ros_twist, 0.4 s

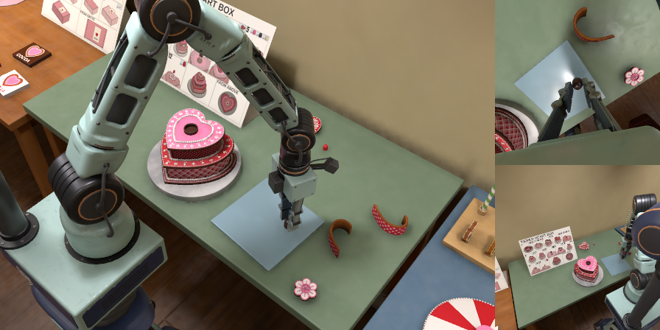R 368 -220 77, 0 0 -100, -43 -90 0, 25. Base. Camera -253 -627 1074, 51 44 -74, 65 -76 -1

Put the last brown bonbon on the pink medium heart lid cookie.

twist: {linear: {x: 0.056, y: 0.172, z: 0.123}, angular: {x: 0.01, y: 0.00, z: 0.10}}
gripper: {position: 0.024}
cmd_vel: {linear: {x: 0.000, y: 0.000}, angular: {z: 0.000}}
